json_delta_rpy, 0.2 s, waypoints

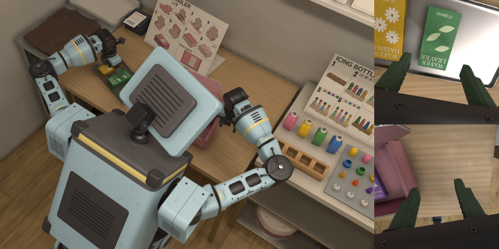R 529 -161 152, 8 1 -100, 13 -99 0, 50. L 531 472 86, 10 -4 -99, -29 -96 1, 72. Base. Camera -382 -461 1445, 51 28 -81, 56 -82 7

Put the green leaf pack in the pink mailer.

{"right": {"position": {"x": 0.1, "y": 0.1, "z": -0.2}}, "left": {"position": {"x": 15.1, "y": -4.3, "z": -28.0}, "rotation": {"roll": 0.1, "pitch": -0.5, "yaw": -0.5}}, "base": {"forward": -0.1, "left": 0.0, "turn_left": 0.0}}
